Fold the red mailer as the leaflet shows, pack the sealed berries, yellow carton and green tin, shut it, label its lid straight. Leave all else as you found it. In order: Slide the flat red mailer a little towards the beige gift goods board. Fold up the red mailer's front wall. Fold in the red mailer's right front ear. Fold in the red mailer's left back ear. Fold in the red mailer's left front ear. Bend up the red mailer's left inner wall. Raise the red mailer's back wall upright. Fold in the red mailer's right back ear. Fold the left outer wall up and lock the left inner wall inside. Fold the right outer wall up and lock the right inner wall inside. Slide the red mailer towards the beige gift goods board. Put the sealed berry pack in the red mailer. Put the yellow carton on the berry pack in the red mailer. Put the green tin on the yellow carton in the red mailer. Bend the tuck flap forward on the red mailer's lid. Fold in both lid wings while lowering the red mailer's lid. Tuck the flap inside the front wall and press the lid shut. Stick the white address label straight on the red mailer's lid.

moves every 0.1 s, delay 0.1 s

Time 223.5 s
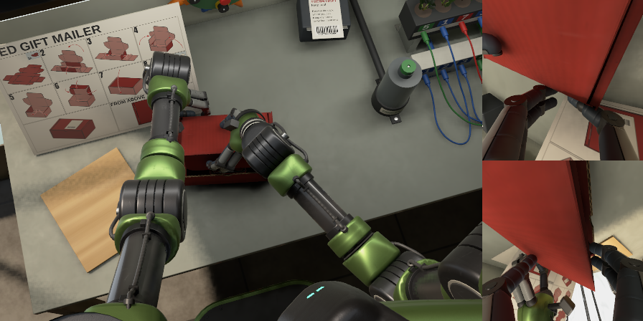C572 R486809361451587507479496402081t500451645i512548646m488551646e566752275 L471824387544589510412545485014t500516645i512485647m488485646e462729306

Rt500500501m500497501 Li500500499
Rt500501500i500499500m500496501
Ri500498500m500495501
Ri500497500m500494501 Li500499500
Rm500493500
R500504498503499498500i500497500m500493500
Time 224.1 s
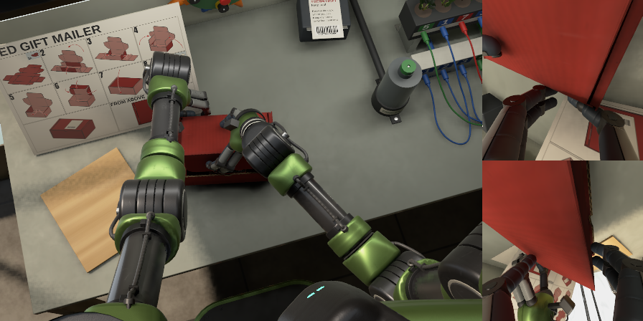C572 R485809361451587507480496402083t500451645i512550646m488552647e566752275 L471824387544589509412545485014t500516645i512485646m488485646e462729306

R500509497507497497500m500492500
R500514495511495495500
R500516493513494495500t500498500i500500501m500495500
R501513492510496497500t500497500i500502500m500496501
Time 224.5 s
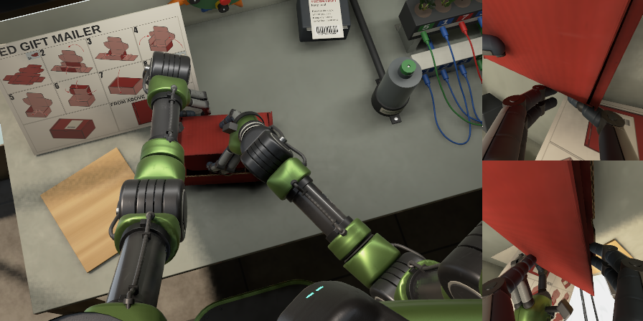C572 R485812361454588512483504402081t500451645i512548646m488549646e567752274 L471824387544589509412545485014t500516645i512485646m488485646e462729306

R502509493505499500500t500498500i500501500m500496501
R503506494500502503500t500496501i500504500m500499501 Lt500499500i500500501
R503505494498504505500t500498501i500502500m500498501
R503504494496504506500t500495501i500505500m500502501
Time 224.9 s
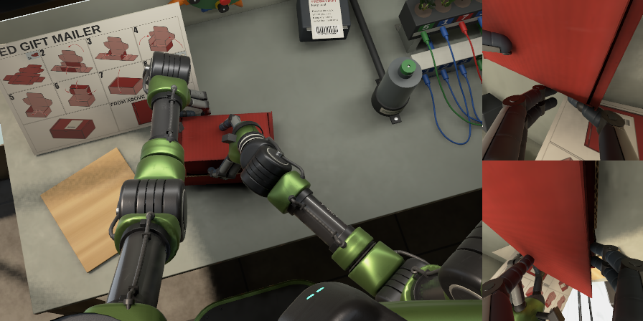C572 R485814359453587517484511402088t500446645i512551647m488550647e569752272 L471824387544589509412545485014t500516645i512485647m488485646e462729306

R502505494495504505500i500503500
R502505494494504504500t500495500i500505500m500506500
R502506493493504503500t500496500i500504500m500506499 Lt500501500
R501507493492504503500t500495500i500505500m500507499
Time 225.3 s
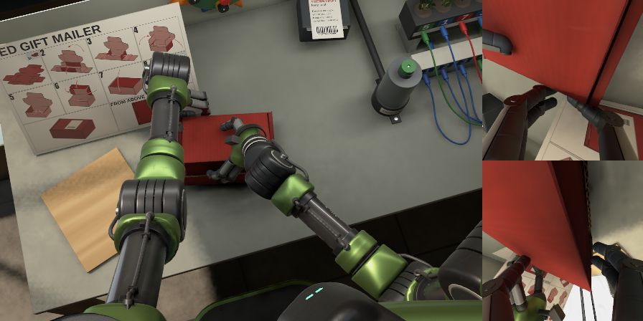C572 R485814358449585516481507402095t500441646i512554647m488553648e570752271 L471824387544589509412545485014t500515645i512485647m488485646e462729306

R501507492492503503500t500496500i500504500 Li500501499
R501509493492503502500t500496500i500504500m500504500
R501511493492504502500
R501512494
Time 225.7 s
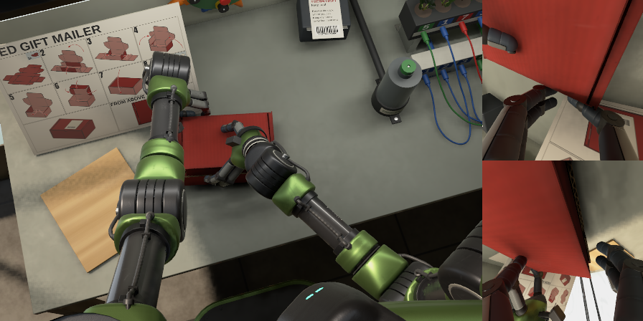C572 R485815356446584512478500403107t500435645i512559647m488559647e570752271 L471824387544589509412545485014t500516645i512485647m488485646e462729306

R501510495495503500500t500501500
Rt500503501
R502506497t500505501
Rt500506501
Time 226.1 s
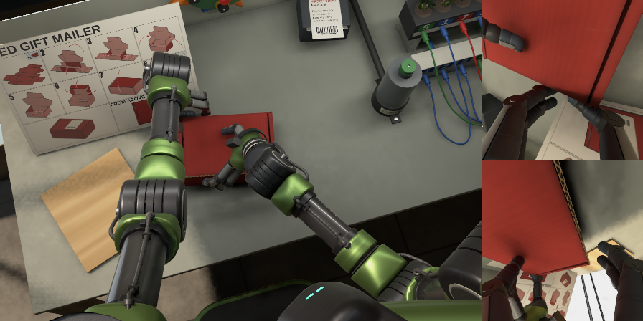C572 R484817355446583511475497403112t500432645i512561647m488561647e569752271 L471824387544589509412545485014t500516645i512485646m488485646e462729306

Rt500507501
Rt500508502 L500499499
Rt500509502
R503502497496502501500t500506502 L499496501
R506491500496505505500t500510503i500496501m500496501 L495489507501501498500
R509481505495510510500t500517503i500490501m500490501 L492479511502503496500
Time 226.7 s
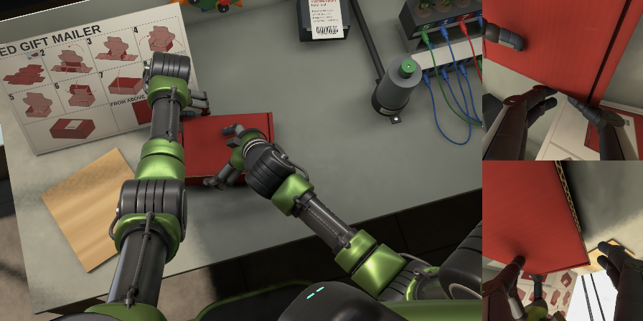C572 R485816355446583511475496403109t500434645i512561647m488561647e569752271 L471823387544589509412545485014t500516645i512485646m488485646e462729306

R513477512496516516500t500525502i500483501m500483501 L493469509504506491500
R516480516496520519500t500522500i500483501m500483501 L496465500504509488500
R520486519496522521500t500494498i500503499m500503499 L498466488503512486500
R521489520496523521500t500490498i500506498m500506498 L497469478502514486500
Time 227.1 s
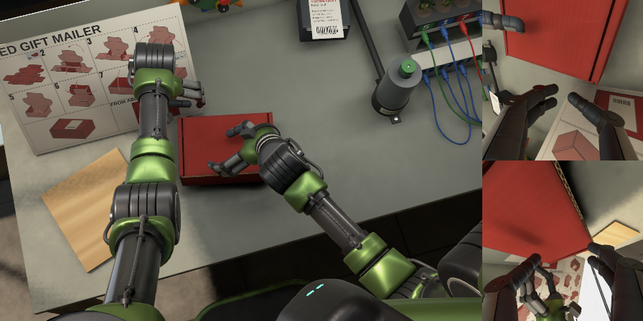C572 R489810360435574518460487409068t500460647i512544648m488544648e572752268 L469814390553585509416553492014t500516645i512485646m488485646e459731304

R522492521496523521500 L495475471500514487500
R523494522496523520500t500499499i500501499m500502499 L494481466498514488500
R524496523496523520500t500508500i500495500m500495500 L492486464497514490500
R525497524496523519500t500504500 L493490466496513491500
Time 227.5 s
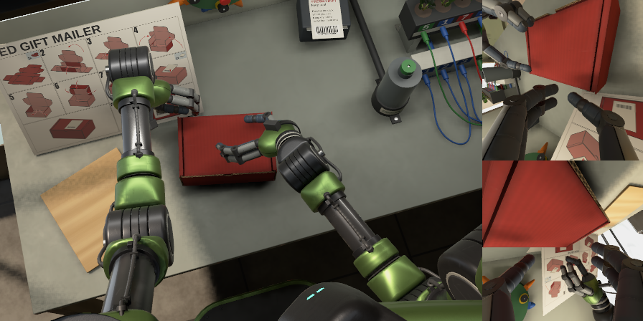C572 R496807367426559533443471423085t500449646i512551646m488551646e574752265 L467806380565576500424564505014t500516645i512485646m488485646e456736296

R525497524496523519500t500507500i500494500m500493500 L495493476497509494500
R526498524496523519500t500501500i500499500m500499500
R526499524496523519500t500503500i500497500m500497500 L499499495500502499500
R527500525496523519500t500510499i500491500m500492500 L500500498
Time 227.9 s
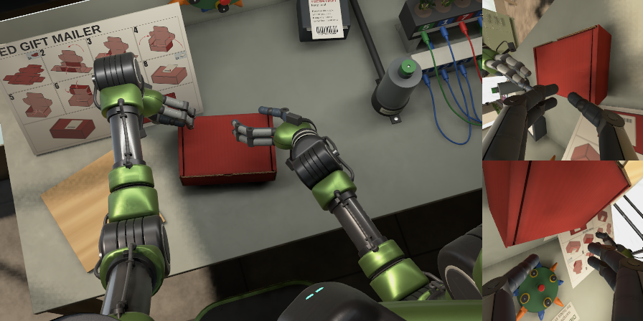C572 R504806375425544550434454441074t500455646i512546647m488546647e574752263 L466804373569572491429569510014t500516645i512485646m488485646e454739292

R528501527496524519500t500503500i500495500m500495500
R529503528496524519500t500507500i500494500m500494500
R530504530495525519500t500499500i500498500m500498500
R531505531495526520500t500503500i500496500m500496500
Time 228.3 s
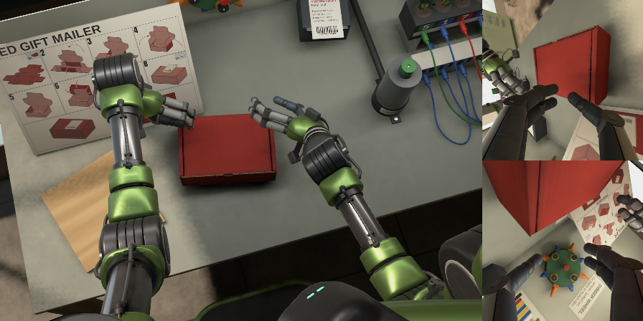C572 R513806385433531567433437461061t500462646i512539647m488539647e572752264 L466804373569572491429569511014t500516645i512485646m488485646e454739292

R531506531495526520500t500504500
R531507531495526520500t500501500i500499500m500499500
R531508531495525519500t500503500i500498500m500498500
R530509532495525519500t500510498i500492499m500492499
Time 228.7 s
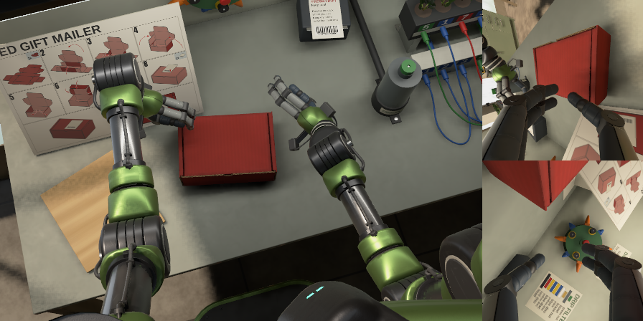C572 R524808395449521583441421484056t500464646i512537647m488537647e570752269 L466804373569572491429569511014t500516645i512485646m488485646e454739292

R530510532495525519500t500505500i500495500m500495500
R529511532495525518500t500505500i500495500m500495500
R528512531495524518500t500501501i500496501m500496501
R528513531494523518500t500507499i500495499m500495499
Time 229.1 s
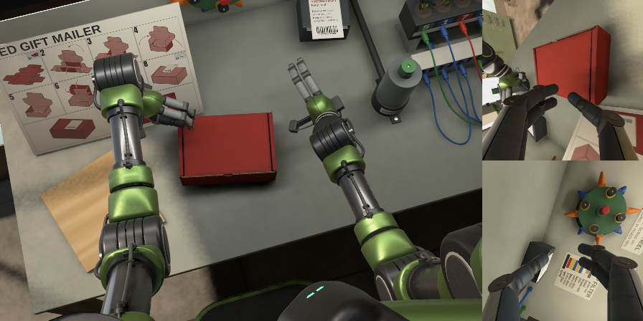C572 R534812406469517594457410503043t500470645i512531646m488531646e567752277 L466804373569572491429569511014t500516645i512485646m488485646e454739292

R527513530494523518500t500501500i500499500m500499500
R527515531494524518500t500501500i500499500m500499500
R530518534493527520500t500507498i500493499m500493499
R529519534493526520500t500502500i500496500m500496500
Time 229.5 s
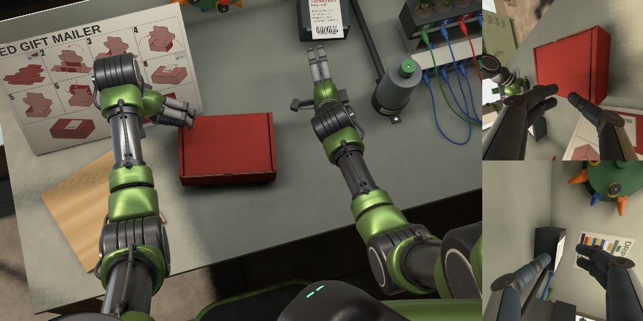C572 R544817417491519598479404517038t500473645i512528646m488528646e564751288 L466804373569572491429569511014t500516645i512485646m488485646e454739292

R522513525494519514500t500507498i500494499m500494499
Rt500498502i500501501m500501501
Ri500501501m500500501
hold
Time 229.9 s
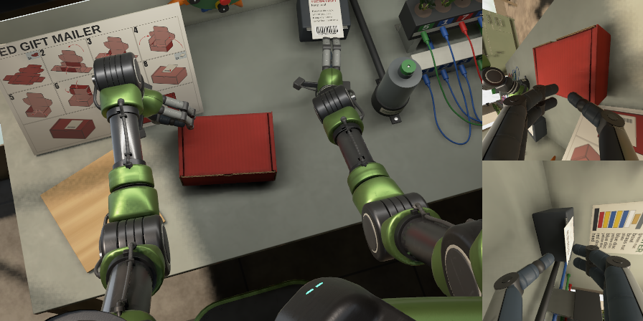C572 R551821425508524597498403524029t500477645i512523646m488524646e562747301 L466804373569572491429569511014t500516645i512485646m488485646e454739292

Rt500498500
hold
hold
hold
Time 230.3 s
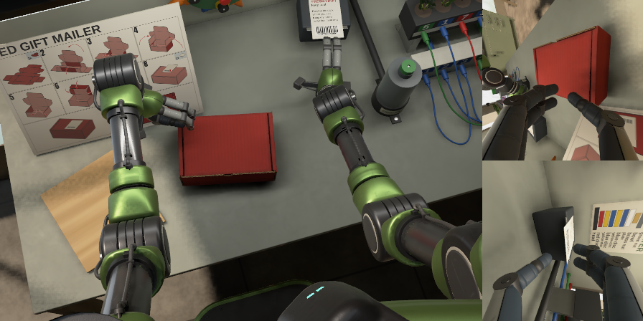C572 R551821424508524597499403525032t500475645i512524647m488524647e562747301 L466804373569572491429569511014t500516645i512485646m488485646e454739292

R499499500
hold
hold
hold
R500499505t500501500i500498500m500499500
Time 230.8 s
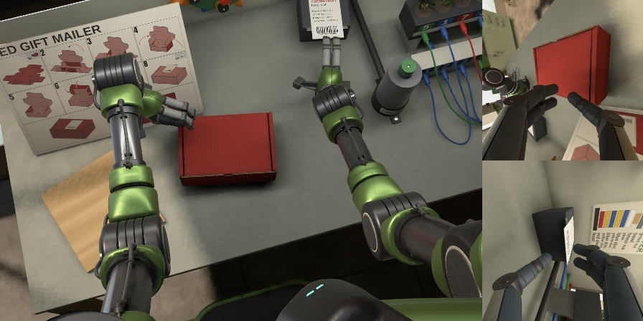C572 R551821425508525597498403525033t500475645i512524647m488524647e562747302 L466804373569572491429569511014t500516645i512485646m488485646e454739292

R499499510t500503499i500497499m500497499
R499498515t500503500i500497500m500498500
R499498516t500503499i500497499m500497499
R499498516t500502500i500498500m500498500
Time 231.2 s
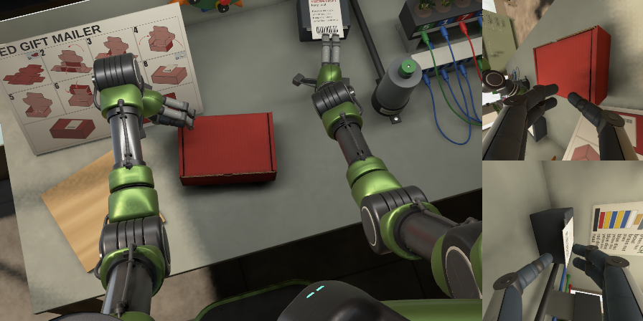C572 R550821428508525597498403525028t500477645i512522647m488522647e561745307 L466804373569572491429569511014t500516645i512485646m488485646e454739292

R499498515t500502500i500498500m500498500
R499498511t500505499i500496499m500495499
Rt500501500i500499500m500499500
Rt500499501
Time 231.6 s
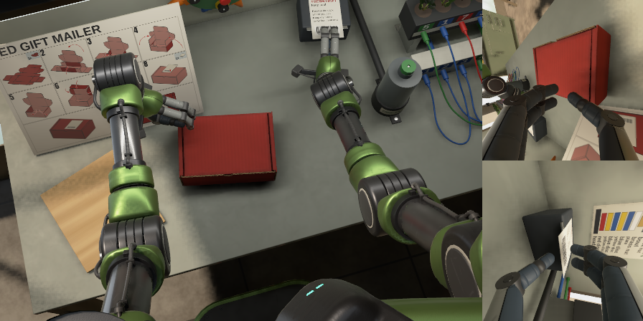C572 R550821433508524597498403525023t500480645i512519646m488519646e560743312 L466804373569572491429569511014t500516645i512485646m488485646e454739292

Rt500501501i500497501m500498501
Rt500503501m500496501
Rt500505500i500495500
Rt500505500i500495500m500494500
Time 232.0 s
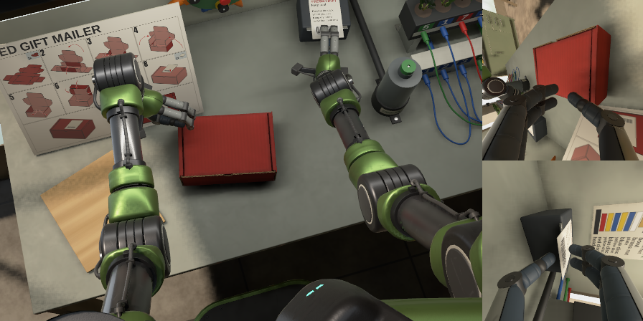C572 R550821433508524597498403525019t500481645i512517647m488517647e560743313 L466804373569572491429569511014t500516645i512485646m488485646e454739292

Rt500505500i500495500m500494500
Rt500505500i500495500m500494500
Rt500505500i500495500m500494500
Rt500505500i500495500m500494500
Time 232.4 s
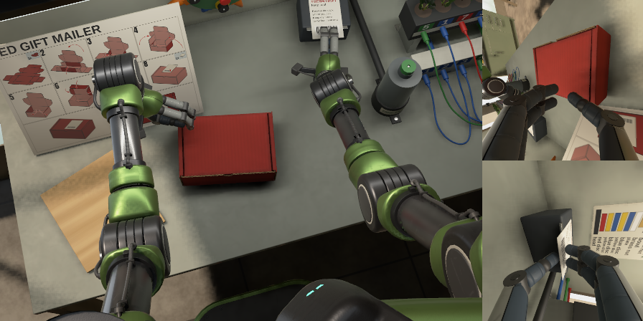C572 R550821433508525597498403525007t500487646i512512647m488511647e560743313 L466804373569572491429569511014t500516645i512485646m488485646e454739292

Rt500505500i500495500m500495499
Rt500501500i500499500m500498499
Rt500504498i500497498m500496498
Rt500508496i500494497m500493497
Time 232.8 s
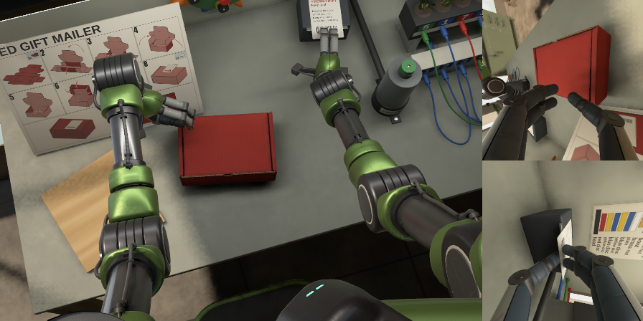C572 R550821433508525597498403525000t500491646i512508647m488507647e560743313 L466804373569572491429569511014t500516645i512485646m488485646e454739292

R500499498t500510495i500492496m500491496
R500497495
R501496491i500492497m500491496
R501493485t500509496
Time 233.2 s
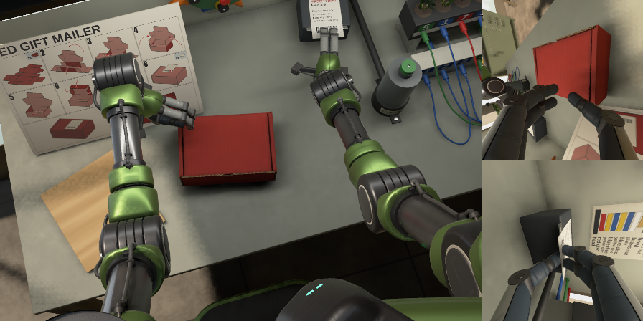C572 R550820433508524597498403524000t500493645i512506646m488506647e560743312 L466804373569572491429569511014t500516645i512485646m488485646e454739292

R501492478
R501486474m500490496
R502483471i500491496
R502480468
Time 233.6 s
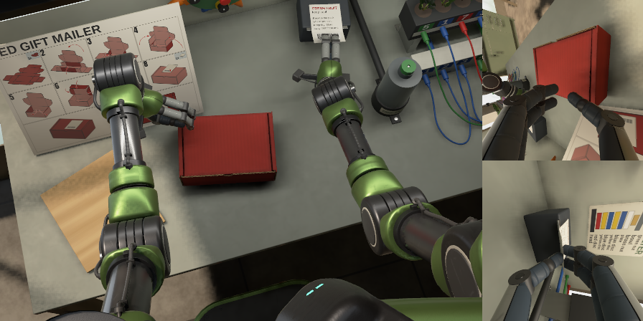C572 R550818427508525597498403525000t500493644i512507647m488506647e562747304 L466804373569572491429569511014t500516645i512485646m488485646e454739291

R502479465
R502479463
R502480463
R502486473
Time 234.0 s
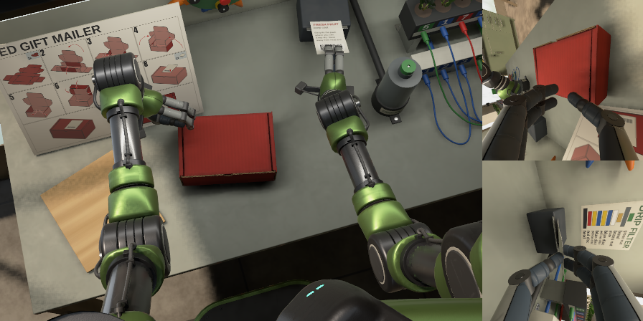C572 R551812416508525596499403525000t500493644i512507647m488505647e565751289 L466804373569572491429569511014t500516645i512485646m488485646e454739292

R501492484
hold
hold
hold
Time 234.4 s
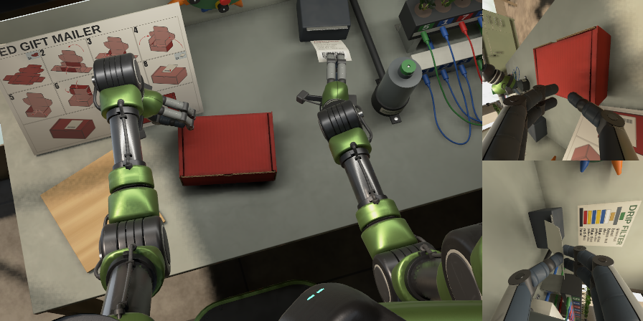C572 R551809411508525597498403525000t500493644i512507647m488505647e566752281 L466804373569572491429569511014t500516645i512485646m488485646e454739292

hold
R493489486
R485479472
R477474461
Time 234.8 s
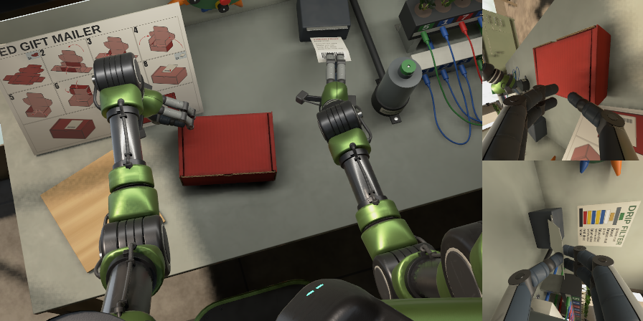C572 R549807408508525597498403525000t500493644i512507647m488505647e567752278 L466804373569572491429569511014t500516645i512485646m488485646e454739292

R473475458
R469481459
R466486460501500501500
R462490462
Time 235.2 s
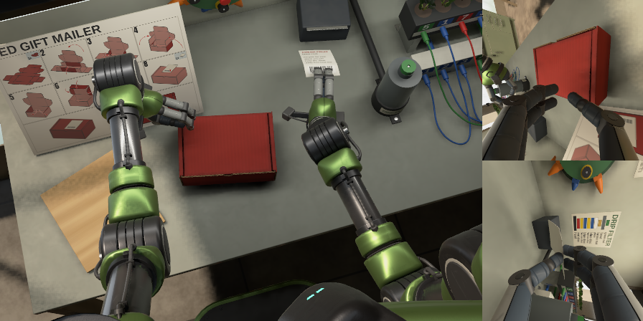C572 R539800394508525597499403525000t500493644i512507647m488505647e571752268 L466804373569572491429569511014t500516645i512485646m488485646e454739292

R459492462
R458494462
R457495463
R457498463
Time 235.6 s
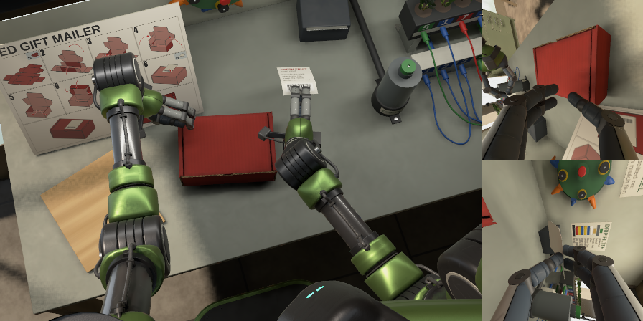C572 R527798384508524597499403524000t500493644i512507647m488505647e573752266 L466804373569572491429569511014t500516645i512485646m488485646e454739292

R457500463
R457501463
R458502463
R457503464t500507497
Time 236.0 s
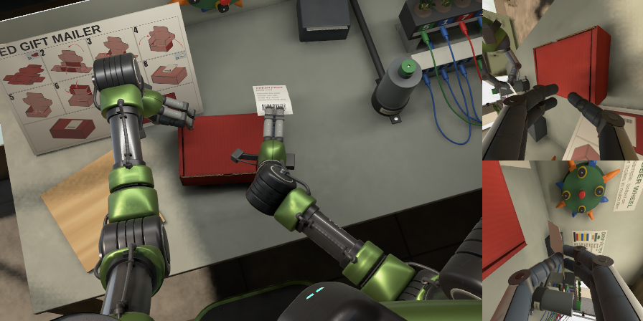C572 R511798371508524597499403524000t500493644i512507647m488505647e573752268 L466804373569572491429569511014t500516645i512485646m488485646e454739292

R457505464
R457507464
R459508466
R471506475
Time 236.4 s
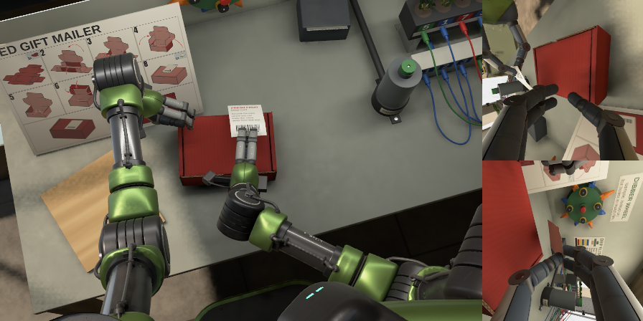C572 R499800361508524597499403524000t500493644i512507647m488505647e570752271 L466804373569572491429569511014t500516645i512485646m488485646e454739292

hold
L501499499
hold
hold
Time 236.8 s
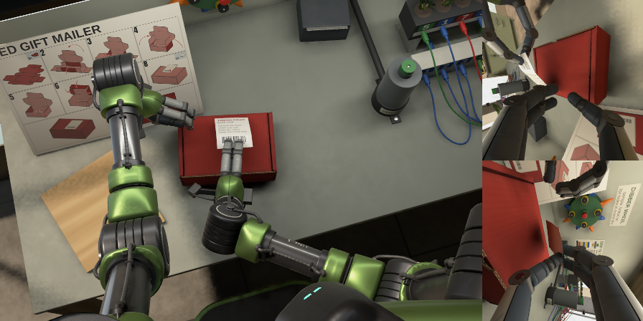C572 R493801356508524597499403524000t500493644i512507647m488505647e566752273 L466804373569572491429569511014t500516645i512485646m488485646e454739292

hold
hold
R501506498 L514499500
R503513498499500500500 L528500502
